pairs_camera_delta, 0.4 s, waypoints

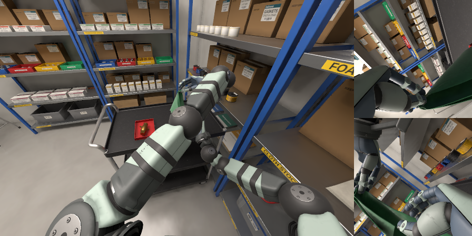R 61 -9 596, -77 -59 25, 59 -51 62, 17, tips 13 24 104, 18 54 105, 3 54 106, -10 55 102. L 22 -134 572, -91 39 11, 17 63 -76, 0, tips 15 -35 105, 21 -44 106, 3 -37 105, -11 -38 102. Head 32 39. Camera 1429, 0 -78 -63

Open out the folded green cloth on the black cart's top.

R: position x=-14 y=-11 z=+5 rotation rx=-0.1 ry=+0.1 rz=+0.0 grip=+1 thumb thumb_x=+0 thumb_y=+0 thumb_z=+0 index index_x=+0 index_y=+0 index_z=+0 middle middle_x=+0 middle_y=+0 middle_z=+0 ring ring_x=+0 ring_y=+1 ring_z=+0 | L: position x=+0 y=+0 z=+0 thumb thumb_x=-1 thumb_y=-23 thumb_z=-10 index index_x=-4 index_y=+14 index_z=-6 middle middle_x=+1 middle_y=+5 middle_z=-3 ring ring_x=+0 ring_y=+0 ring_z=+0
